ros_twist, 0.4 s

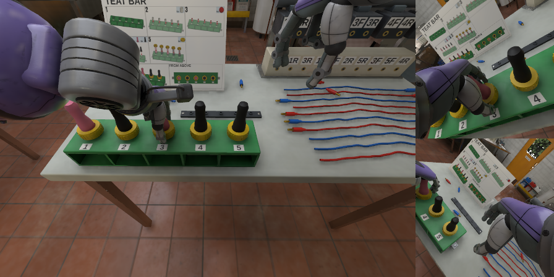R 465 -151 1036, 0 0 -100, 93 37 0, 59, tips 15 10 124, 24 84 125, 6 84 125, -10 40 66. L 466 106 892, 0 0 -100, -99 -12 0, 56, tips 15 -11 124, 24 -82 125, 6 -82 125, -10 -40 66. Base. Head 0 50. Camera 197 0 1171, 64 0 -77, 0 -100 0

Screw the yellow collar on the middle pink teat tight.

right_twist: {linear: {x: 0.000, y: 0.000, z: 0.000}, angular: {x: 0.00, y: 0.00, z: 0.00}}
right_gripper: {position: 0.060}
right_thumb: {thumb_x: 0.000, thumb_y: 0.000, thumb_z: 0.000}
right_index: {index_x: 0.000, index_y: 0.000, index_z: 0.000}
right_middle: {middle_x: 0.000, middle_y: 0.000, middle_z: 0.000}
right_ring: {ring_x: 0.000, ring_y: 0.000, ring_z: 0.000}
left_twist: {linear: {x: 0.000, y: 0.002, z: 0.000}, angular: {x: -0.01, y: -0.02, z: 1.91}}
left_gripper: {position: 0.056}
left_thumb: {thumb_x: 0.000, thumb_y: 0.000, thumb_z: 0.000}
left_index: {index_x: 0.000, index_y: 0.000, index_z: 0.000}
left_middle: {middle_x: 0.000, middle_y: 0.000, middle_z: 0.000}
left_ring: {ring_x: 0.000, ring_y: 0.000, ring_z: 0.000}
cmd_vel: {linear: {x: 0.000, y: 0.000}, angular: {z: 0.000}}
head: {pan: 0.00, tilt: 0.00}
